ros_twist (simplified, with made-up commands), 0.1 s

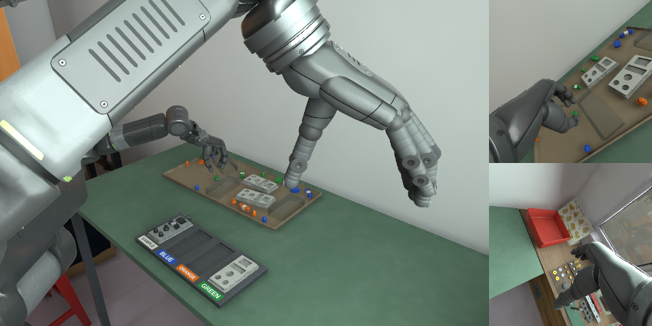R 579 -179 473, 0 0 -100, 100 0 0, 96, tips 15 -12 123, 21 106 124, 4 106 125, -13 107 122, -28 104 102. L 252 596 78, 4 4 -100, -65 -76 -6, 24, tips 15 -27 124, 24 -66 126, 7 -67 125, -10 -40 66, -22 -40 59. Base. Camera 529 -522 661, -14 88 -45, 99 14 -3

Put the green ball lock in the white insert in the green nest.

right_twist: {linear: {x: 0.000, y: 0.000, z: 0.000}, angular: {x: 0.00, y: 0.00, z: 0.00}}
right_gripper: {position: 0.096}
right_thumb: {thumb_x: 0.000, thumb_y: 0.000, thumb_z: 0.000}
right_index: {index_x: 0.000, index_y: 0.000, index_z: 0.000}
right_middle: {middle_x: 0.000, middle_y: 0.000, middle_z: 0.000}
right_ring: {ring_x: 0.000, ring_y: 0.000, ring_z: 0.000}
right_little: {little_x: 0.000, little_y: 0.000, little_z: 0.000}
left_twist: {linear: {x: -0.023, y: 0.044, z: -0.075}, angular: {x: 0.05, y: 0.03, z: 0.17}}
left_gripper: {position: 0.024}
left_thumb: {thumb_x: 0.000, thumb_y: 0.000, thumb_z: 0.000}
left_index: {index_x: 0.000, index_y: 0.000, index_z: 0.000}
left_middle: {middle_x: 0.000, middle_y: 0.000, middle_z: 0.000}
left_ring: {ring_x: 0.000, ring_y: 0.000, ring_z: 0.000}
left_little: {little_x: 0.000, little_y: 0.000, little_z: 0.000}
cmd_vel: {linear: {x: 0.000, y: 0.000}, angular: {z: 0.00}}
